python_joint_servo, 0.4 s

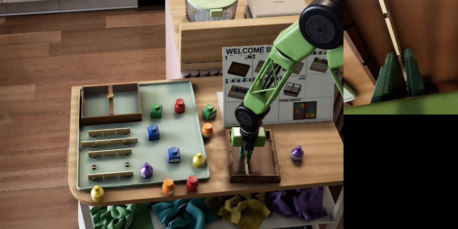R joints 8 35 130 0 15 54, 655 -86 15, 0 0 -100, -88 -48 0, 15. Torso joints 629. Base. Camera 333 1046 1436, 33 -61 -72, -88 -48 0
arm.servo_j([0.142, 0.610, 2.263, -0.004, 0.268, 0.934])
arm.gripper.move(0.015)
torso.move(0.629)
base.move(0.000, 0.000, 0.000)

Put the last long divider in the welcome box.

arm.servo_j([0.116, 0.540, 2.154, 0.003, 0.453, 0.825])
arm.gripper.move(0.034)
